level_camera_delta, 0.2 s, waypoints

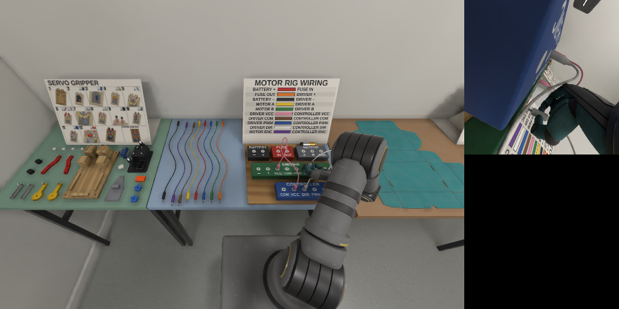R 309 630 443, -19 35 92, -98 -11 -16, 1, tips 14 28 90, 16 45 92, 5 37 53. Base. Head 0 52. Camera 703, 0 79 62, 100 0 0

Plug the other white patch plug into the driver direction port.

R500499500500500500499t504519489i504482487m500500500 B500500500
